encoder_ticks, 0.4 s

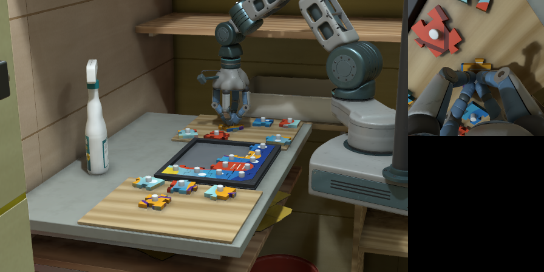R joints 47 -41 30 101 1 49 70, 574 -166 41, 0 -1 -100, 24 -97 1, 5, tips 0 -13 157, 13 0 158, 0 12 156, -13 0 157. Torso joints 550. Base. Camera -466 1528 614, 53 -79 -30, -83 -55 -2
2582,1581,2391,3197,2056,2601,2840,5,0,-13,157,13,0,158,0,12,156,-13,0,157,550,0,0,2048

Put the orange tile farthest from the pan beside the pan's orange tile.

2582,1582,2389,3197,2054,2605,2840,13,0,-18,157,18,0,158,0,16,156,-18,0,157,550,0,0,2048
